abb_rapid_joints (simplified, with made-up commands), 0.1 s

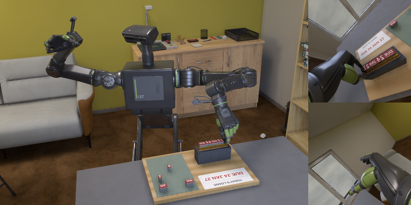R joints 16 102 45 125 67 -62 131, 381 -315 526, 83 55 -2, 54 -81 22, 96, tips 15 -12 123, 21 106 124, 4 106 125, -13 107 122, -28 104 102. L joints 108 68 -96 110 65 -84 59, 494 363 109, -4 10 -99, -95 -33 0, 11, tips 16 -28 124, 16 -63 125, 7 -45 63, -10 -43 56, -22 -41 51. Torso joints 291. Base. Camera 1630 185 820, -90 -9 -42, -7 100 -6
T_ROB_R: MoveAbsJ [15.7,102.3,45.3,124.6,67.5,-61.9,131.4], v10, fine, tool0;
T_ROB_R: g_MoveTo 96.0;
T_ROB_R: Set_thumb [14.9,-12.0,123.1];
T_ROB_R: Set_index [21.1,105.6,124.2];
T_ROB_R: Set_middle [3.9,106.3,125.3];
T_ROB_R: Set_ring [-12.6,106.7,121.6];
T_ROB_R: Set_little [-28.2,104.4,102.2];
T_ROB_L: MoveAbsJ [107.7,67.9,-96.0,110.3,65.0,-84.2,59.1], v10, fine, tool0;
T_ROB_L: g_MoveTo 10.9;
T_ROB_L: Set_thumb [16.0,-28.4,124.0];
T_ROB_L: Set_index [15.9,-63.3,125.1];
T_ROB_L: Set_middle [6.5,-45.3,62.6];
T_ROB_L: Set_ring [-10.0,-43.3,55.6];
T_ROB_L: Set_little [-21.8,-41.4,51.0];
Set_torso [290.8];
Set_base [0.0,0.0,0.0];

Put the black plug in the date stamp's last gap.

T_ROB_L: MoveAbsJ [108.5,68.9,-94.9,111.4,64.7,-83.9,58.9], v80, fine, tool0;
T_ROB_L: g_MoveTo 14.1;
T_ROB_L: Set_thumb [16.0,-26.5,123.9];
T_ROB_L: Set_index [15.9,-67.3,125.1];
T_ROB_L: Set_middle [6.5,-43.3,65.6];
T_ROB_L: Set_ring [-10.0,-41.3,59.6];
T_ROB_L: Set_little [-21.8,-41.4,53.0];
Set_base [-0.1,0.0,0.0];
